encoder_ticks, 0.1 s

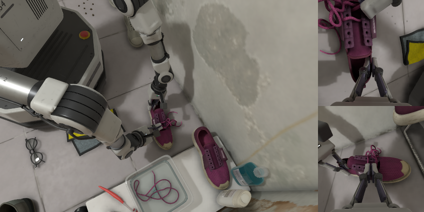R joints 92 -1 86 117 -53 32, 602 -88 93, 42 72 -56, 66 -66 -35, 2. L joints 96 -20 75 52 -30 -87, 538 6 64, -11 -35 -93, -85 -45 27, 3. Torso joints 30. Camera 648 -360 947, -8 40 -91, 95 32 5
3096,2041,3027,3381,1445,2407,2,3143,1820,2898,2634,1703,1054,3,30

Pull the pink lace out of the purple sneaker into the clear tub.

3099,2045,3032,3379,1444,2404,0,3143,1821,2900,2643,1705,1045,0,30
